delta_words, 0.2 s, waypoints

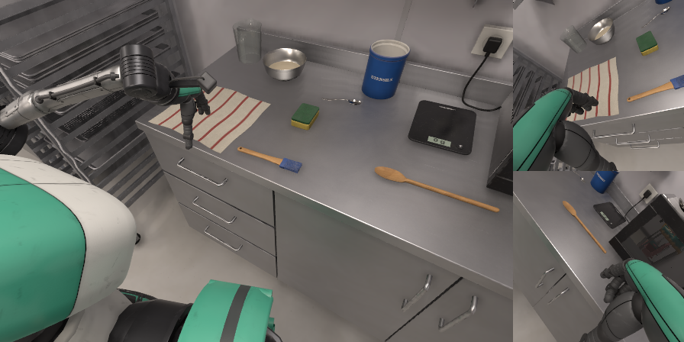R 438 463 102, 0 100 0, 19 0 98, 80, tips 15 -12 123, 17 106 124, 4 60 108, -12 60 112, -26 75 109. L -164 419 513, 0 100 0, -19 0 -98, 96, tips 15 12 123, 21 -106 124, 4 -106 125, -13 -107 122, -28 -104 102. Base. Camera 885, -5 75 66, 100 7 0

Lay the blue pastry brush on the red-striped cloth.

R right 0 close 8t500500500i498500500m502484470r502479458l505463455 L right 0
